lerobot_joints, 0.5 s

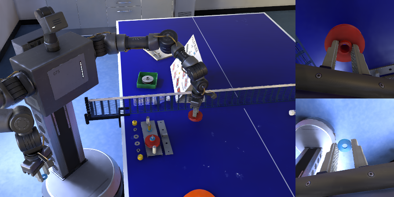R joints 133 57 -127 129 -76 17 -39, 400 -382 232, 0 0 -100, 27 -96 0, 27. L joints 98 39 -121 66 -69 16 -46, 608 441 94, 0 0 -100, 26 -96 0, 26. Torso joints 693. Camera 1150 -646 1160, -49 60 -63, 78 62 -1
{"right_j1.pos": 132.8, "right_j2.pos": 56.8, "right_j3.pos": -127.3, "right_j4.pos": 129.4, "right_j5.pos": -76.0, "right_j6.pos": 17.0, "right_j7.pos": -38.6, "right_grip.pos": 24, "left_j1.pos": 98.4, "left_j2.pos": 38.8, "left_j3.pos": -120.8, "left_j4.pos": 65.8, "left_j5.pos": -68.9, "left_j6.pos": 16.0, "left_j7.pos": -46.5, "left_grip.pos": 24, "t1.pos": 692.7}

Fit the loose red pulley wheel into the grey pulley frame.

{"right_j1.pos": 132.9, "right_j2.pos": 56.8, "right_j3.pos": -127.3, "right_j4.pos": 129.4, "right_j5.pos": -76.0, "right_j6.pos": 17.0, "right_j7.pos": -38.6, "right_grip.pos": 16, "left_j1.pos": 102.8, "left_j2.pos": 35.2, "left_j3.pos": -115.4, "left_j4.pos": 84.5, "left_j5.pos": -73.1, "left_j6.pos": 12.1, "left_j7.pos": -25.9, "left_grip.pos": 0, "t1.pos": 692.6}
